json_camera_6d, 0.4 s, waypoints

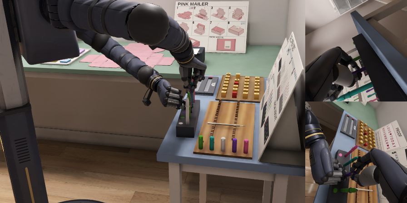R 127 -45 1316, 4 92 39, 53 -35 77, 1, tips 16 39 124, 24 54 125, 6 55 126, -10 42 56, -22 42 51. L 128 14 1343, 94 31 -17, 28 -40 87, 0, tips 15 -37 123, 16 -56 125, 7 -45 63, -10 -43 56, -22 -42 51. Base. Camera 615, -5 -92 -39
{"right": {"position": [0.127, -0.045, 1.316], "rotation": [-0.849, -0.175, 0.499, 0.527, -0.354, 0.773], "gripper": 0.001, "thumb": [0.016, 0.039, 0.124], "index": [0.024, 0.054, 0.125], "middle": [0.006, 0.055, 0.126], "ring": [-0.010, 0.042, 0.056], "little": [-0.022, 0.042, 0.051]}, "left": {"position": [0.128, 0.014, 1.343], "rotation": [-0.201, 0.865, 0.460, 0.284, -0.397, 0.873], "gripper": 0.000, "thumb": [0.015, -0.037, 0.123], "index": [0.016, -0.056, 0.125], "middle": [0.007, -0.045, 0.063], "ring": [-0.010, -0.043, 0.056], "little": [-0.022, -0.042, 0.051]}, "base": [0.000, 0.000, 0.000]}

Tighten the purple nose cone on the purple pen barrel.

{"right": {"position": [0.127, -0.045, 1.317], "rotation": [-0.358, -0.353, 0.864, 0.933, -0.180, 0.313], "gripper": 0.000, "thumb": [0.017, 0.050, 0.120], "index": [0.022, 0.050, 0.124], "middle": [0.006, 0.049, 0.123], "ring": [-0.010, 0.042, 0.056], "little": [-0.022, 0.042, 0.050]}, "left": {"position": [0.129, 0.014, 1.343], "rotation": [-0.204, 0.866, 0.456, 0.290, -0.392, 0.873], "gripper": 0.001, "thumb": [0.018, -0.057, 0.115], "index": [0.020, -0.036, 0.117], "middle": [0.007, -0.044, 0.063], "ring": [-0.011, -0.042, 0.056], "little": [-0.021, -0.041, 0.051]}, "base": [0.000, 0.000, 0.001]}
